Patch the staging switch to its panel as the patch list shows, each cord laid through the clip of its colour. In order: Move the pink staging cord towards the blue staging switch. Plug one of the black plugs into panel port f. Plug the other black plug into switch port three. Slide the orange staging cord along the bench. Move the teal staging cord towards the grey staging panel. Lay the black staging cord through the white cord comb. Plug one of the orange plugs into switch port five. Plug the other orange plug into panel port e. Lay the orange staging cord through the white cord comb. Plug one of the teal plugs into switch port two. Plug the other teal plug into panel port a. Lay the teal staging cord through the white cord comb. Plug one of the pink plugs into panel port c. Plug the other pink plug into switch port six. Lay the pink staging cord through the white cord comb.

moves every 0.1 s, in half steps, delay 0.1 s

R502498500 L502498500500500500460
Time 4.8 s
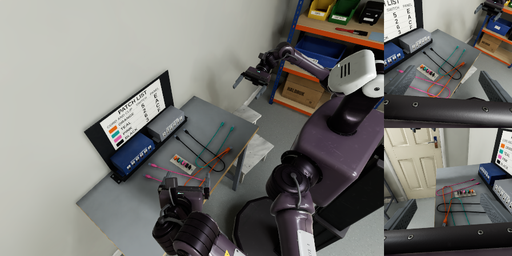C549 R549664448437528428425499566110e661669470 L487648335512545588599493490110e549645249

L499510508496494501460
L495528519490484502460
R504500499 L493542530484478503500
L490550534482474503500
L488556537482470503460
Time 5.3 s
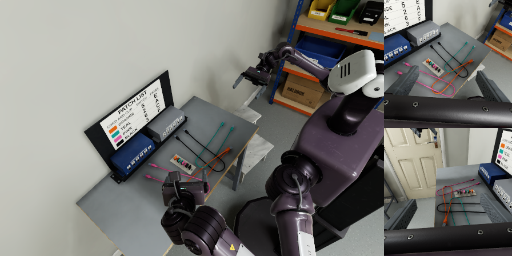C549 R549664448437528428425499566110e661669470 L485655341501553585600494503092e550647249

L488556537482470501460
L488554537482470499460
L489556539484468499466e474500503
L489558539486468499500e466496504
L489556539487468498500e456488506
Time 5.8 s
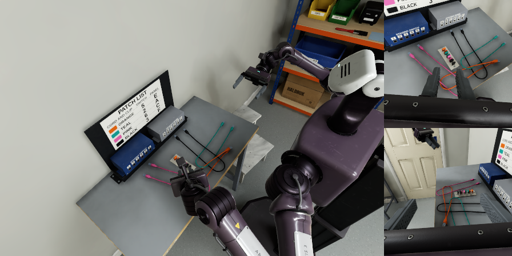C549 R550664448437528428425499566110e661669470 L481673353476567570593497535022e546649250

L493546530489472498500e457486508
L497530519494482499500e467494508
L498522513496486499500e463514511
L496520511496488499500e456536514
L496520513498488498500e449558522
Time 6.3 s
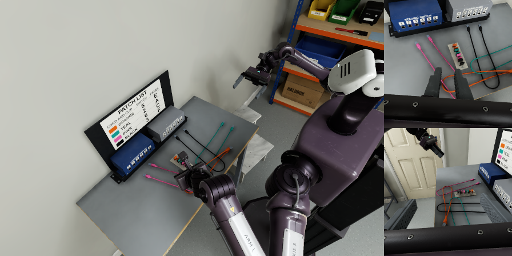C549 R550664448437528428425499566110e661669470 L480681358465571561586498551022e538648251

L496520513498488498500e447570530
L497520515496488499500e442568539
L497522517496488499500e444556541
L497522517496486501500e454536535
L499524516496484499500e458506526
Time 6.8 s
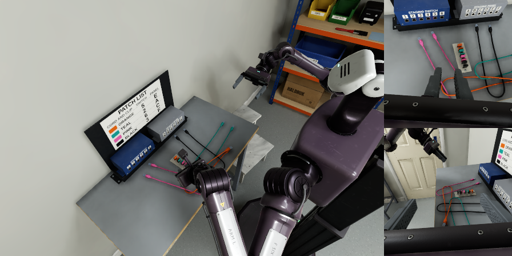C549 R549665448437528428425499566110e661669470 L478688363460574554579498561022e524665260

L497528519496482499500
L493542528496476499500
L490554536498468498500e427402534
L491558542500466500500
L494560546500466500500
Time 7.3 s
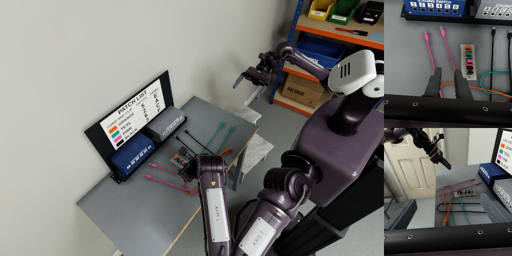C549 R550664448437528428425499566110e661669470 L476700371449576541562500578022e510654267

L489558543500464502500
L491554538500466502500
L494546534502472502500
L497536527502478502500
L500518512502488502500
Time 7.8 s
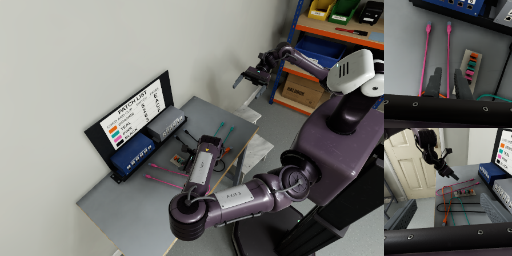C549 R550665448437528428425499566110e661669470 L472716382438575523535500594022e488633304

hold
hold
hold
hold
L502498500
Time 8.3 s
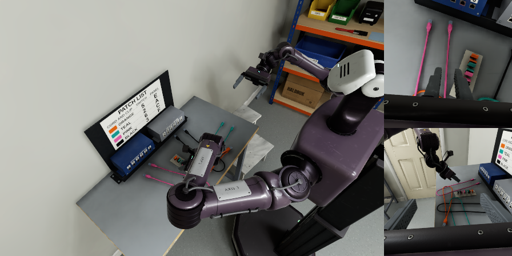C549 R550664448437528428425499566110e661669470 L473716383437574523534500594022e487633306

hold
hold
L494514499
L484534503
L475550507500498500500
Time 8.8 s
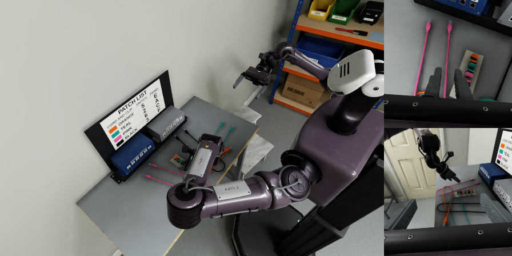C549 R550664448437528428425499566110e661669470 L472718383437574523534500594022e487634306

L471556509e493540505
L479552506e495542497
L486544501e498528498
L492536501e497516507
L498530500e499512508
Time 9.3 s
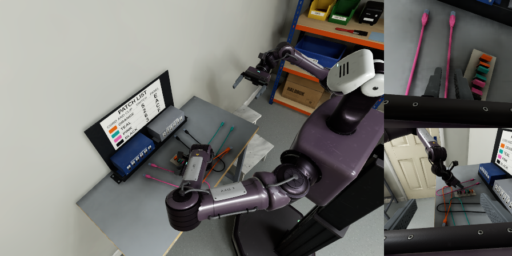C549 R549664448437528428425499566110e661669470 L465732385437574522533500595022e486642306

L500516500
L500504500
hold
L502498498500500500478
hold
hold
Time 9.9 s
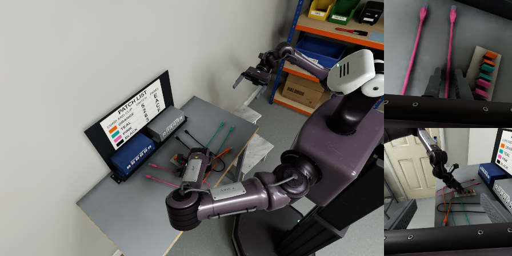C549 R550664448437528428425499566110e661669470 L465736385437574522533500594022e486643307

hold
hold
hold
hold
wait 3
L492492487e504506479
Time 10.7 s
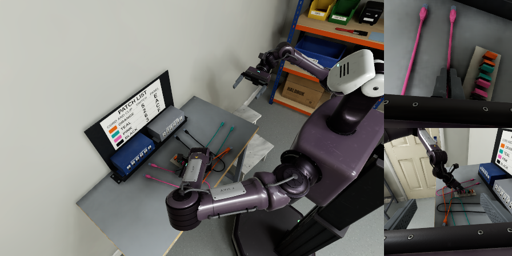C549 R550664448437528428425499566110e661669470 L465736385437574522533500594004e486643307

L479486473e512508453
L463488456500498500500e519510436
L451490446e526506428
L446494441e533510425
L446492441500498502500
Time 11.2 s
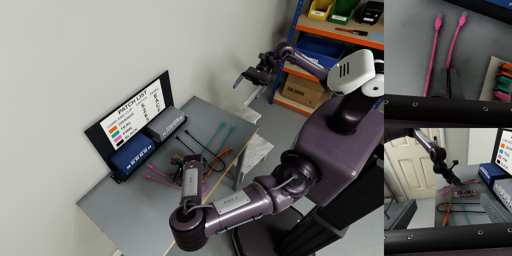C549 R550664448437528428425499566110e662669470 L457733377437575521532500595004e490645293

L448490438500496502500
L452486438500494500500
L456484435500492500500
L458480435500488500500
L461480432500486500500
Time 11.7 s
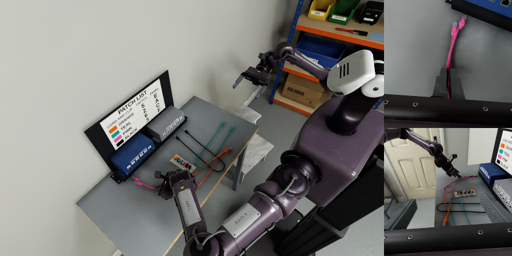C549 R550664448437528428425499566110e661669470 L443731360436574518528500596004e500647277

L461478432500486502500
L461478432500486502500
L464478435500486500500
L469480443500488500500
L478484457500490500500
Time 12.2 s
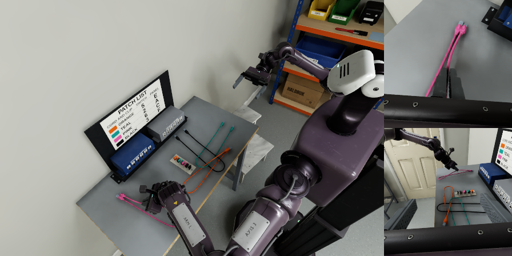C549 R549664448437528428425499566110e661669470 L430725340434574509514500599004e509649267

L487490476
hold
L502498500
hold
hold
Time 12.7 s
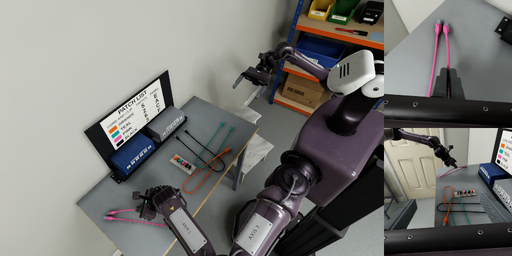C549 R549664448437528428425499566110e661669470 L427723336433574507510500599004e510649267

hold
hold
L504498501
hold
hold
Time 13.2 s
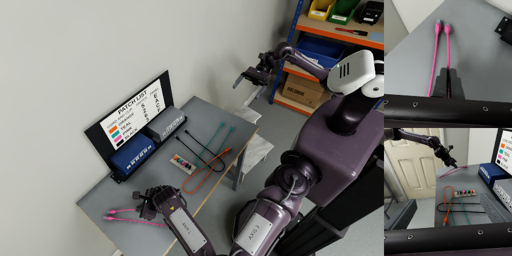C549 R549664448437528428425499566110e661669470 L428723336433574507510500599004e510649267

hold
L496504501500512500500
L489508504500526500500
L484512503500532500500
L485512505500536500500
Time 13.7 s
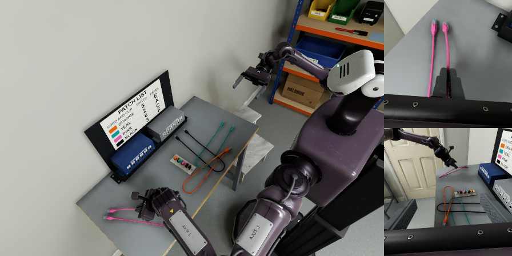C549 R549664448437528428425499566110e661669470 L426725337435575515523500597004e512649265

L485512505500536500500
L485512505500536502500
L485512505500536502500
L485512505500536500500
L487512504502534500500
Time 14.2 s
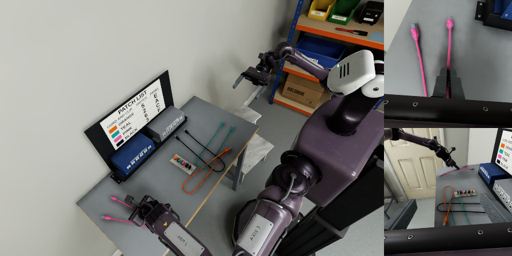C549 R549664448437528428425499566110e661669470 L421729338443574534552501586004e512648265

L487514504502534500500
L487514504500536500500
L487512504500534500500
L489512504500532500500
L491508504500528500524
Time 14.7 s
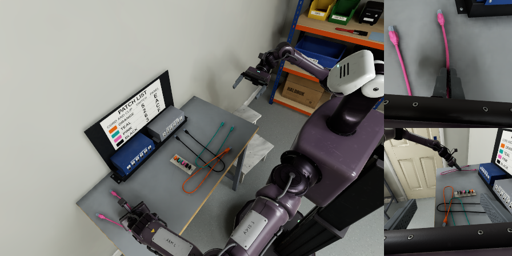C549 R549664448437528428425499566110e661669470 L417733339458574552577500564004e506648270

L496502503500516500500
hold
hold
L504498497500500502500
L502498500
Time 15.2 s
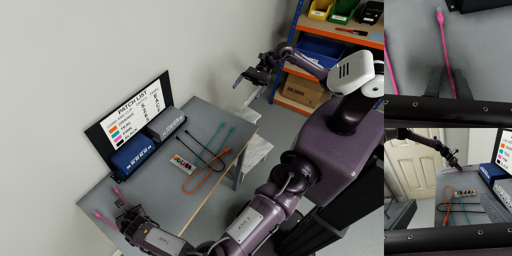C549 R549664448437528428425499566110e661669470 L415735340465574557585500553028e503648273

L502498500
hold
L504494499
L506478497
L507458493
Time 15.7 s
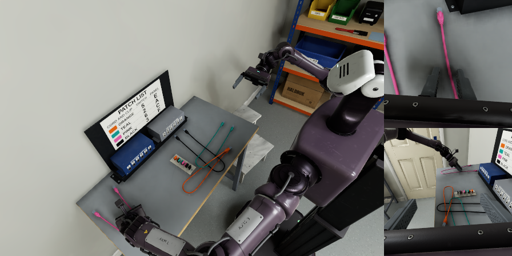C549 R549664448437528428425499566110e661669470 L415735340465574557585500553028e504648273

L508438490
L510428488
L510434490e514506485
L509450492e510508490
L506470497
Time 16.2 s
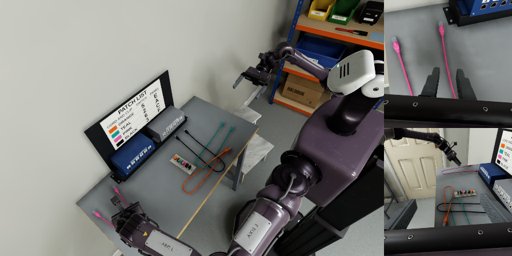C549 R550664448437528428425499566110e661669470 L417718337464574557585500553028e510648267

hold
hold
hold
R497508517502510500460 L506478509500494500500
R490520536504522497460 L514460522500486500503
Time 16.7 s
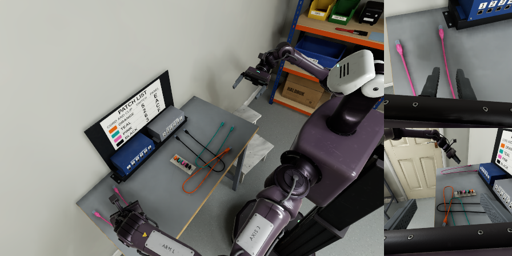C549 R549664448437528428425499566110e661669470 L417716337465574557585500553028e510649267

R489528549503528495460 L531462549500488500500
R488530555503530495500 L546474573500492500500
R484530558503532495460 L553484588
R482530558503532493460 L555490592502500502500
R484530556503532493460 L557492591
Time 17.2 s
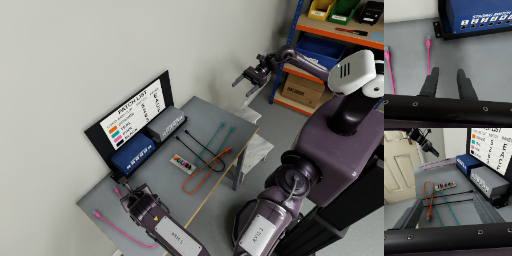C549 R545672461422533447443500582079e667670468 L426709352460574554580500560031e511648266

R486530555503532493466 L557492591
R487528551503530495500 L557494591
R489524543503524495500 L557496591
R496514523502514498500 L557500591502500502500
L557502591
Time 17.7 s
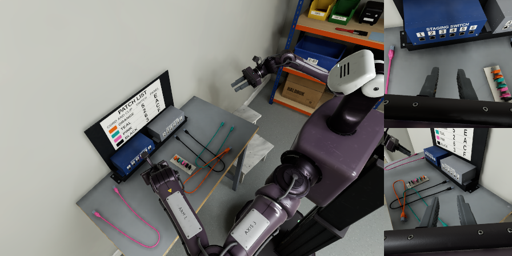C549 R541680476413539471468500595030e669671466 L441707377459573554580500560031e504646273

Re496502501 L557504589e452484562
L557506589e450482572
L553506590502500502500e452482580
R502498500 L557512589
L557512589
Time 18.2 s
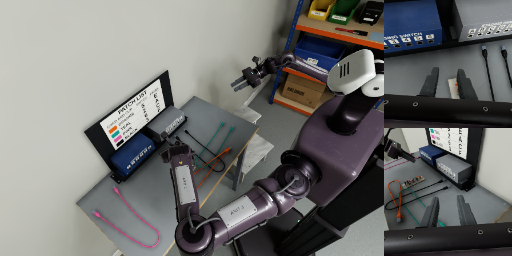C549 R541681477412539473470500595030e669672466 L457709402459573555580500560031e492643290

L557514589
L555514590502500502500
L555516588e483496607
L554518586
L552514582
